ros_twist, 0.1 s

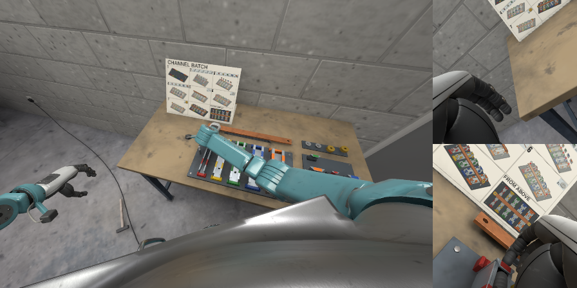R 560 -129 36, 12 -8 -99, 82 -56 14, 3, tips 19 33 107, 19 59 108, 6 43 68. L 402 380 136, 13 -3 -99, -96 26 -14, 50, tips 15 -14 125, 21 -79 126, 4 -79 125. Base. Head -15 55. Camera 110 -19 639, 55 -15 -82, -26 -97 0

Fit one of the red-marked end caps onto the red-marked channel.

right_twist: {linear: {x: 0.000, y: 0.000, z: 0.003}, angular: {x: 0.00, y: 0.00, z: 0.00}}
right_gripper: {position: 0.012}
right_thumb: {thumb_x: 0.000, thumb_y: 0.000, thumb_z: 0.000}
right_index: {index_x: 0.000, index_y: 0.000, index_z: 0.000}
right_middle: {middle_x: 0.000, middle_y: 0.000, middle_z: 0.000}
left_twist: {linear: {x: 0.000, y: 0.000, z: 0.000}, angular: {x: 0.00, y: 0.00, z: 0.00}}
left_gripper: {position: 0.051}
left_thumb: {thumb_x: 0.000, thumb_y: 0.000, thumb_z: 0.000}
left_index: {index_x: 0.000, index_y: 0.000, index_z: 0.000}
left_middle: {middle_x: 0.000, middle_y: 0.000, middle_z: 0.000}
cmd_vel: {linear: {x: 0.000, y: 0.000}, angular: {z: 0.00}}
head: {pan: 0.00, tilt: 0.00}
